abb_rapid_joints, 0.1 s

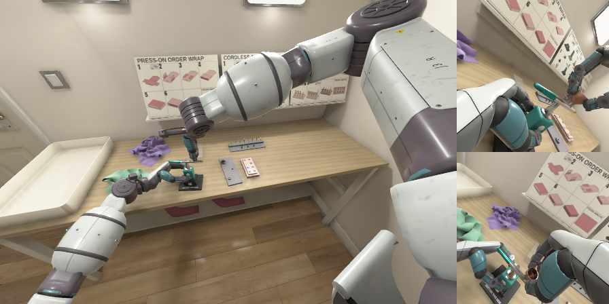R joints 142 44 -126 120 58 -64 96, 703 -157 190, -1 2 -100, 98 -18 -2, 14, tips 21 38 153, 29 78 154, 6 67 154. L joints 62 23 -45 82 108 -46 10, 725 -118 69, -44 -86 -26, -89 45 0, 30, tips 21 -32 153, 29 -82 155, 6 -83 155. Torso joints 445. Camera 206 -44 610, 67 -38 -64, -50 -87 0
T_ROB_R: MoveAbsJ [142.5,44.2,-125.9,120.2,58.3,-64.0,96.2], vmax, fine, tool0;
T_ROB_R: g_MoveTo 14.4;
T_ROB_R: Set_thumb [20.8,37.8,152.6];
T_ROB_R: Set_index [29.4,78.0,154.2];
T_ROB_R: Set_middle [6.2,67.2,154.0];
T_ROB_L: MoveAbsJ [62.1,23.1,-44.8,82.5,107.9,-45.5,9.9], vmax, fine, tool0;
T_ROB_L: g_MoveTo 30.0;
T_ROB_L: Set_thumb [20.7,-32.5,153.0];
T_ROB_L: Set_index [29.4,-82.4,154.7];
T_ROB_L: Set_middle [5.5,-83.4,154.5];
Set_torso [444.8];

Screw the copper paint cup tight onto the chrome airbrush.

T_ROB_R: MoveAbsJ [141.3,37.5,-124.1,117.4,64.7,-79.9,118.0], vmax, fine, tool0;
T_ROB_R: g_MoveTo 0.4;
T_ROB_R: Set_thumb [23.2,53.9,148.0];
T_ROB_R: Set_index [29.0,66.3,150.5];
T_ROB_R: Set_middle [6.5,65.0,153.2];
T_ROB_L: MoveAbsJ [62.2,23.1,-45.0,82.7,107.6,-45.3,10.2], vmax, fine, tool0;
T_ROB_L: g_MoveTo 15.2;
T_ROB_L: Set_thumb [23.1,-58.7,145.2];
T_ROB_L: Set_index [29.2,-63.8,148.4];
T_ROB_L: Set_middle [5.9,-73.6,151.1];
Set_torso [443.7];
